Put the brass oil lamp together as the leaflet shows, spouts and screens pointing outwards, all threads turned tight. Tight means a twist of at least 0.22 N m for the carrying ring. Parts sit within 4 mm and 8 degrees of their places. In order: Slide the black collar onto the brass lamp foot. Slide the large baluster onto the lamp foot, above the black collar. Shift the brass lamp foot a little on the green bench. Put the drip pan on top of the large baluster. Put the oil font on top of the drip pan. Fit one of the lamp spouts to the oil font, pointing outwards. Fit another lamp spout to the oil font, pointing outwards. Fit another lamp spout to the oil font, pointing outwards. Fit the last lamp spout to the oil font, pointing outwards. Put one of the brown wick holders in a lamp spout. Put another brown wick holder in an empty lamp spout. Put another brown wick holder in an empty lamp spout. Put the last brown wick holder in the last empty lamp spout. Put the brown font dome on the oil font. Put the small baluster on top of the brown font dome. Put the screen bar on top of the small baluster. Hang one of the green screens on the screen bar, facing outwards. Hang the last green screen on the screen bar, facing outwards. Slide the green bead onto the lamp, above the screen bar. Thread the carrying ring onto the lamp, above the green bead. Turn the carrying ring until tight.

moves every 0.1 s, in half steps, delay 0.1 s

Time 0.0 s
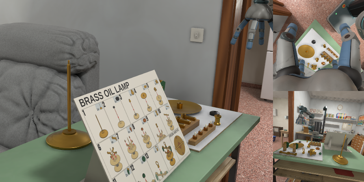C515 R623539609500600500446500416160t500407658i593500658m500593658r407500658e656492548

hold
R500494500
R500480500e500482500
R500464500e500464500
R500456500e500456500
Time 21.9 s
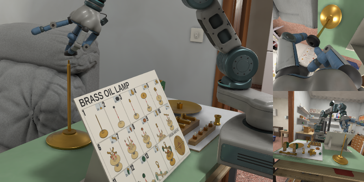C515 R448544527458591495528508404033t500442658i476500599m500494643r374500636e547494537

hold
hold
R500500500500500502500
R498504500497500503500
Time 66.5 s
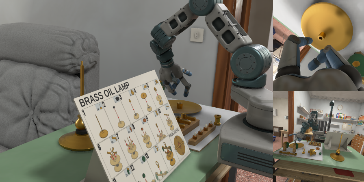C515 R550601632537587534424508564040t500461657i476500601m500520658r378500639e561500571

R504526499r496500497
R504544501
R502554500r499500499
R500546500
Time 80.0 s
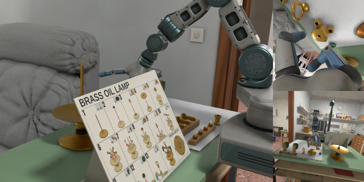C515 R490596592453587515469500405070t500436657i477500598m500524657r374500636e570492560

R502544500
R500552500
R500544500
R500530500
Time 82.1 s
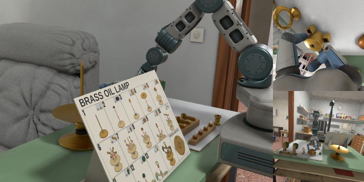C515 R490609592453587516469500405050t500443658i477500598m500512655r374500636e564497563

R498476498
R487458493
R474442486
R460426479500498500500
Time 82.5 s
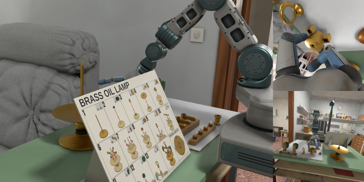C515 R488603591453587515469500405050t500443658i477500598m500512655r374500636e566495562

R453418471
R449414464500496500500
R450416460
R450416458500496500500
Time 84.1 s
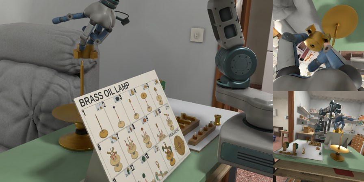C515 R456539541452587510480500402050t500443658i477500598m500512655r374500636e560485538

R501474431
R504490448
R506500466
R504502484
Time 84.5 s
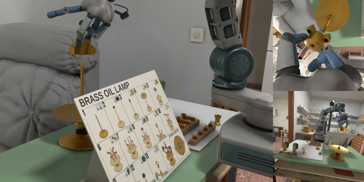C515 R456534528452587509481500402050t500443658i477500598m500512655r374500636e558484531

hold
hold
hold
hold
R502504500502500500500
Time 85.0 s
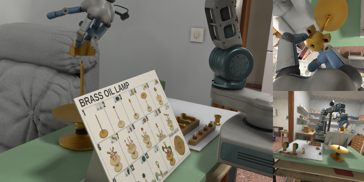C515 R457535526452587509481500402050t500443658i477500598m500512655r374500636e558484530

R500508500504500501500
R500510498504500501500
R500510498504500499500
R500508500
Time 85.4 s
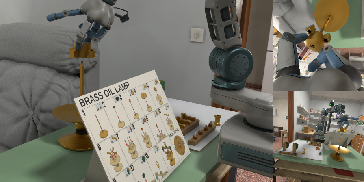C515 R457537526452587511481502402050t500443658i477500598m500512655r374500636e558484530

R500510500
R502510500502500500500
R502510500
R500508498
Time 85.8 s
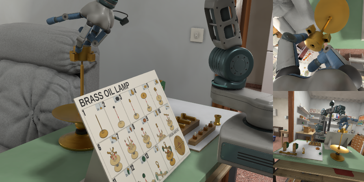C515 R457539526452587512481503402050t500443658i477500598m500512655r374500636e558484530

R500508498
R502510500
R502510500
R502508500
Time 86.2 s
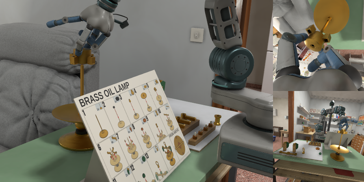C515 R457542526452587512481503402050t500443658i477500598m500512655r374500636e558485530

R500508500
R500510500
R502510500
R502508500
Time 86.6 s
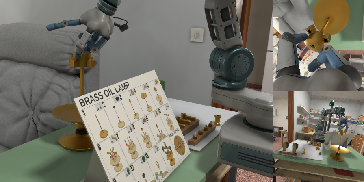C515 R456544526452587512481503402050t500443658i477500598m500512655r374500636e558485530

R502508500
R500508500
hold
hold
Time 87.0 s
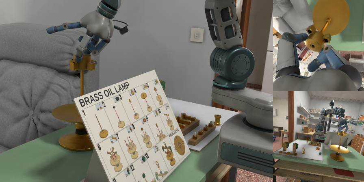C515 R456546526452587512481503402050t500443658i477500598m500512655r374500636e558485530

hold
R502508498502500500500
R502520498
R502538500
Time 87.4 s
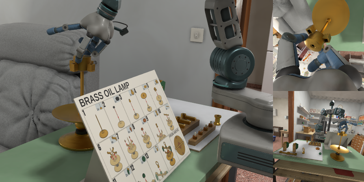C515 R457549526452587513481504402050t500443658i477500598m500512655r374500636e558485530

R502554500
R502568500
R502576500
R502578500e485520503
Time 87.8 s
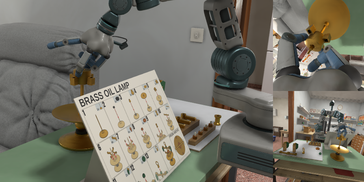C515 R457561526452587513481504402050t500443658i477500598m500512655r374500636e557486530

R502572500e484518500
R502558500e484516498
R500546500e486508497
R502530500e490506498
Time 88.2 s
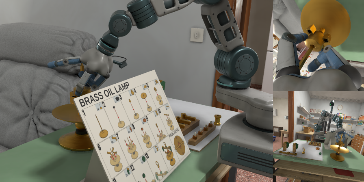C515 R457576526452587513481504402050t500444658i477500598m500512655r374500636e553490530

R502518500
hold
hold
hold
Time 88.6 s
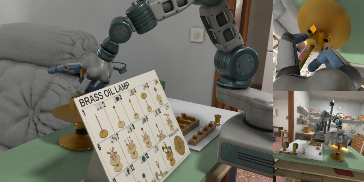C515 R457579526452587513481504402050t500444658i477500598m500512655r374500636e551491530

Rt500480499m500506500
Rt500471497
Rt500471496m500506500
R500502500t500495499m500506499
Rt500511502m500506501
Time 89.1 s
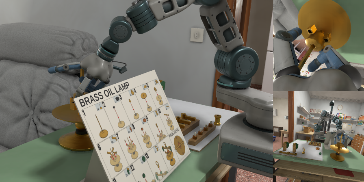C515 R457579526451587513481504402081t500417656i477500598m500517655r374500636e551491530

Rt500514502m500504502
Rt500510501
Rm500500502
hold
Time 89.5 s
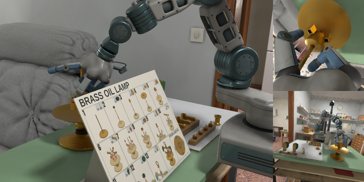C515 R457579526452587513481504402074t500430657i477500598m500523657r374500636e551491530

hold
hold
R501488496
R504474493
R520460484500500502500
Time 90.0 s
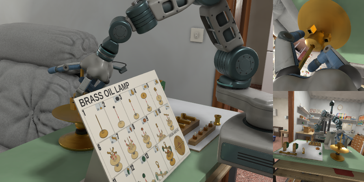C515 R457578526452587513481504402072t500431658i477500598m500522658r374500636e551490530

R540450476
R563446473500500500500
R576452480
R570470526499496494500
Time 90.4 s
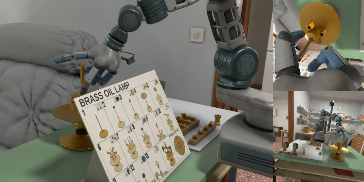C515 R465568521451586512481503402072t500431658i477500598m500522658r374500636e561486531

R555488574498494489500
R542502602497490485500
R540510603496488483500
R540514602496486483500
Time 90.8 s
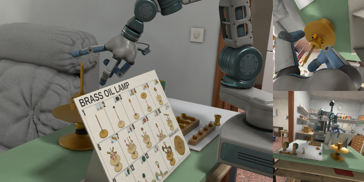C515 R477565534455589510486504401072t500432658i477500598m500522658r374500636e573483538

R542518602496486481500
R548522597498486481500
R556528589498486481500
R567534577498486481500
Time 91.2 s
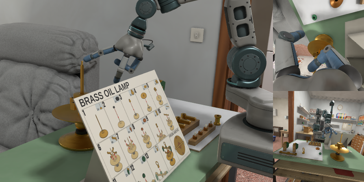C515 R487569555467594504497503400072t500432658i477500598m500522658r374500636e576483545

R574538564498486481500
R583544541500486482500
R591548517501486480500
R591550490501488480500
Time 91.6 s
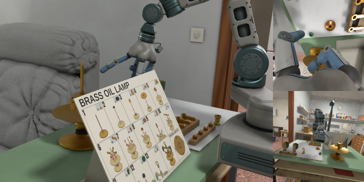C515 R503577569480598500509501400072t500432658i477500598m500522658r374500636e579484551

R583552468502488482500
R575552449502488482500
R567548439502488484500
R553542440501492488500
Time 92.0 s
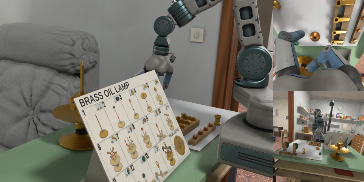C515 R522588563494600500518501402072t500432658i477500598m500522658r374500636e584483549

R539534445
R527526455501498496500
R518518467
R510510484
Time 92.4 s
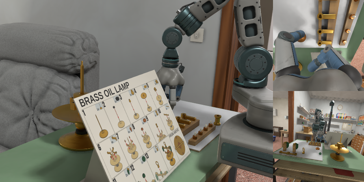C515 R531596551499600501522501403072t500432658i477500598m500522658r374500636e585483546

hold
R500500500
hold
Rt500513500i501500509m500506500r504500504
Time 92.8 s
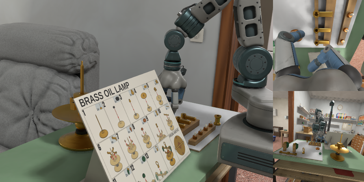C515 R532597549500600501523501403072t500432658i477500598m500522658r374500636e585483545

Rt500522501i505500513r514500511
Rt500520501i505500513r514500511
Rt500518500i506500512r514500510
Rt500517499i507500512r515500509
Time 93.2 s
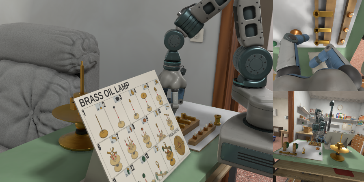C515 R532597549500600500523500403057t500451659i480500609m500528658r385500645e585483546

Rt500516499i507500512r515500509
Ri508500512r515500508
Ri509500511r516500507
Ri510500511r516500506
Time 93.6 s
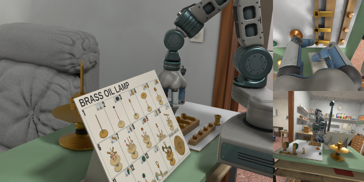C515 R532597549500600500523500403039t500470658i488500624m500528658r402500655e585483546

Ri510500510r516500505
Ri511500510r517500505
Ri511500510r517500504
Ri512500509r517500503
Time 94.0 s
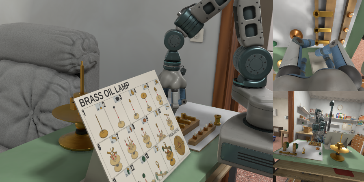C515 R532597549500600500523500403038t500471658i501500638m500528658r424500663e585483546

Ri494500500r494500497
Ri512500508r506500500
Ri513500508r517500501
Ri513500508r517500501
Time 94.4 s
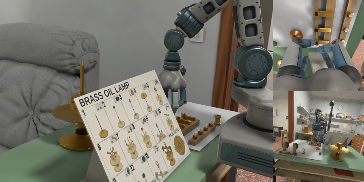C515 R532597549500600500523500403038t500471658i505500644m500528658r429500663e585483546

Ri510500506r517500500
Ri508500505r517500499
Ri507500504r516500498
Ri506500504r512500498
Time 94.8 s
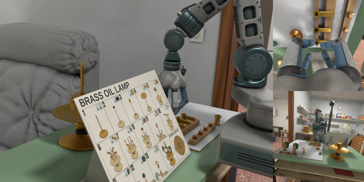C515 R532597549500600500523500403038t500471658i523500654m500528658r455500664e585483546

Ri505500503r508500498
Ri503500502r506500498
Rr505500498
Rr504500498
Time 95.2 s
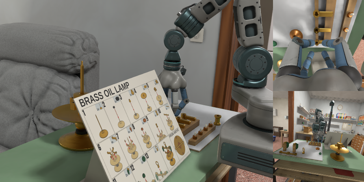C515 R532597549500600500523500403038t500471658i528500657m500528658r466500661e585483546

Rr504500497
R500502500r505500497
R502512498r503500498e497508503
R502526498
R502540500
R500550500
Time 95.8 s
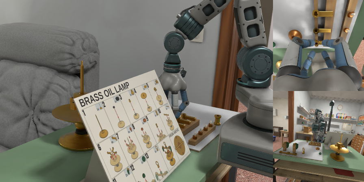C515 R533600549500600501523501403038t500471658i528500658m500528658r471500658e583484546

R500544500500502500500
R502528500
R500514500
R500504500
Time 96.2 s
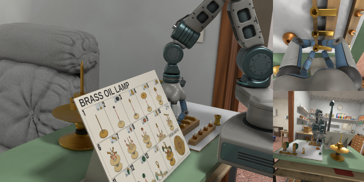C515 R533609549500600500522500402038t500471658i528500658m500528658r471500658e576486546

hold
hold
Rt500505500i495500500m500495500r506500500
hold
Rt500505500i495500500m500495500r506500500
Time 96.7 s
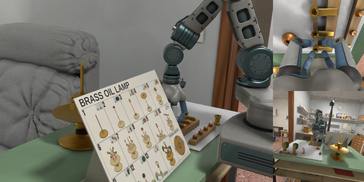C515 R533610549500600500522500402036t500473658i527500658m500527658r472500658e576486546

Rt500505500i495500500m500495500r501500500
Rt500505500i495500500m500495500
Rt500500499i495500500m500499500
Rt500503499i496500499m500495498r506500498
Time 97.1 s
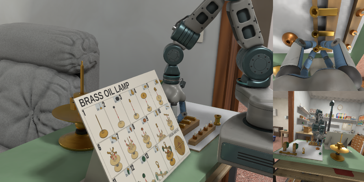C515 R533609549500600500522500402024t500479658i521500658m500522658r475500658e576486546

Rt500507497i491500496m500489495r513500495
Rt500512495i485500492m500483492r519500492
Ri484500491m500482491r519500491
R502496500t500511495r517500492
R502486500
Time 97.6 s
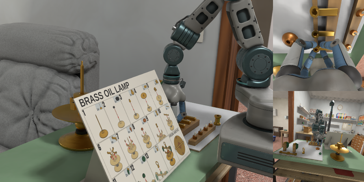C515 R533610549500600500522500402021t500480657i519500657m500520657r478500658e576486546

R500478498i486500492
R500470498t500510495
R497462505
R492450517498504500500
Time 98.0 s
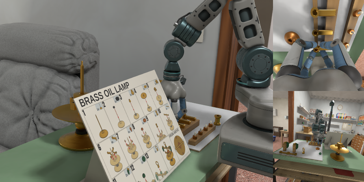C515 R533605549500600501522501402021t500480657i518500657m500520657r478500658e579485546

R477442536500516500500
R460438559500530500500
R445440572500546500500
R431444577500560500500
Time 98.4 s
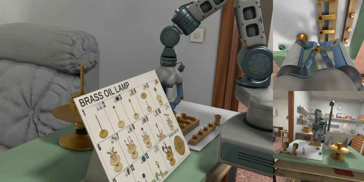C515 R528593557500600500510500401021t500480657i519500656m500520657r478500658e584483548

R420448572500568500500
R408450561502572500500
R398454542502572498500
R391456520502572500500
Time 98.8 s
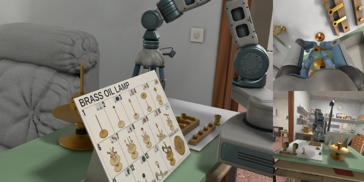C515 R511581572500600500462500407021t500480657i519500656m500520657r478500658e574486552

R389460493502572500500
R393466465502572500500
R398472442502570500500
R408478426502566500500
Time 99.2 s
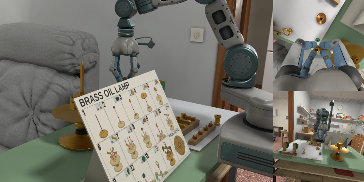C515 R488573571501600501420501440021t500480657i518500656m500520657r478500658e555490551

R424484421500554500500i487500494m499482491
R441492425500538502500
R458500439500522502500m499482491e469514474
R474504453m499482491e479512483
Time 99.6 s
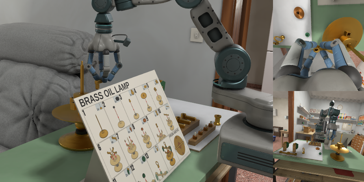C515 R471569555502600501403502477021t500480657i519500657m500520657r478500658e541494542

R486506472500502500500m499483491
R494504488m499483491
Rm499482491
Rm499483491r517500491
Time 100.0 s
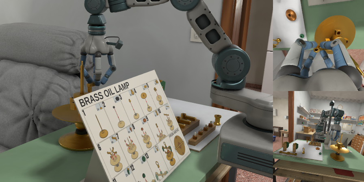C515 R467570548502600501402502481021t500480657i519500657m500520657r478500658e538495539

Rm499483491
R500502500m499483491
R500506500500502502500m499483491
R500510500m499483491
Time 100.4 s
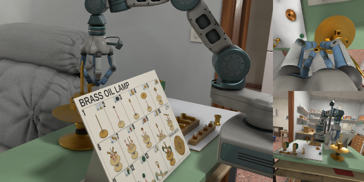C515 R467570548501600501402502481021t500480657i519500657m500520657r478500657e538495540

R502510500498502500500m499483491
R500510500m499483491r517500492
R500512502t500509496m499483491
R500512500500500502500m499483491
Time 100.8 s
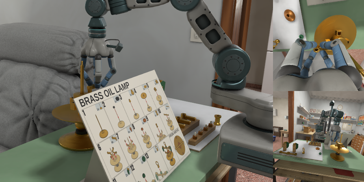C515 R467573548501600500402501482021t500480657i519500657m500520657r478500657e537496540

R500510500m499483491
R502510500m499483491
R502512500m498483491
R500512500m498483491
